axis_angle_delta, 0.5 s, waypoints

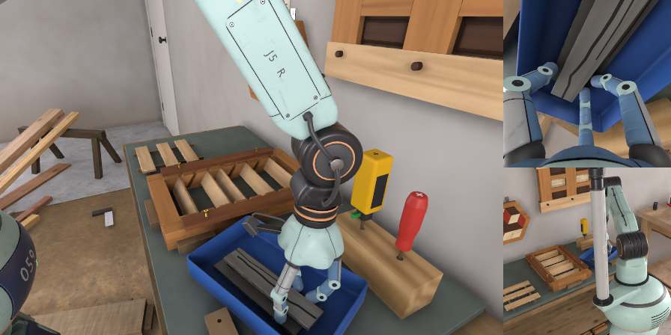R 482 -222 808, -5 -3 -100, 94 34 -6, 41, tips 0 -57 147, 13 8 146, -13 3 146. Base. Camera 268 -468 1207, 39 79 -47, 90 -44 0

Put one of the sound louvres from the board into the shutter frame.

position: 0.0 0.0 0.0; rotation: 0.67 0.70 -0.26 0.1; gripper: 4.0; thumb: 0.0 0.2 0.0; index: 0.0 0.1 0.0; middle: 0.0 -0.1 0.0
base: 0.0 0.0 0.0
